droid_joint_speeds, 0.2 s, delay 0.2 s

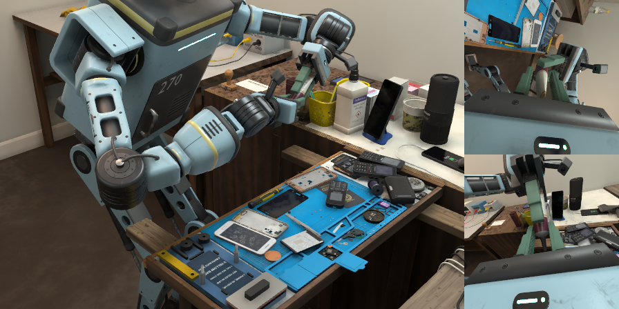R joints 81 42 -64 121 -78 27 -34, 433 25 1008, 8 98 -16, 100 -9 -1, 27. L joints 96 46 -62 117 109 -58 -123, 435 44 1019, -7 -82 -57, -6 -57 82, 34. Torso joints 398. Base. Camera 945 -1145 1535, -45 76 -47, 86 51 0

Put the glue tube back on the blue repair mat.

[0.00, 0.00, 0.00, 0.00, 0.00, 0.00, 0.00, 0.78, 0.00, 0.00, 0.00, 0.00, 0.00, 0.00, 0.00, 0.64, 0.000, 0.000, 0.000, 0.00]
